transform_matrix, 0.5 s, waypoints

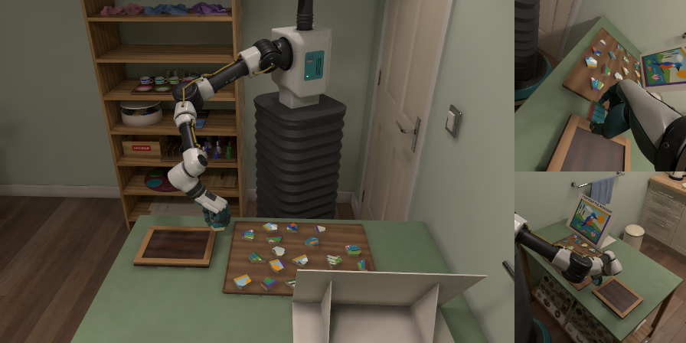R 277 -517 69, 1 1 -100, 56 83 2, 25, tips 14 19 124, 15 75 125, 6 44 67, -10 41 59, -22 40 54. Base. Camera 1360 -899 898, -79 39 -48, 45 89 -1
matrix: -0.828 0.561 0.011 0.277 0.561 0.828 0.013 -0.517 -0.002 0.017 -1.000 0.069; gripper: 0.025; thumb: 0.014 0.019 0.124; index: 0.015 0.075 0.125; middle: 0.006 0.044 0.067; ring: -0.010 0.041 0.059; little: -0.022 0.040 0.054
base: 0.000 0.000 0.000

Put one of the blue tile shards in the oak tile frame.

matrix: -0.816 0.577 0.009 0.248 0.578 0.816 0.015 -0.568 0.002 0.017 -1.000 0.055; gripper: 0.011; thumb: 0.014 0.025 0.123; index: 0.015 0.069 0.124; ring: -0.010 0.041 0.060
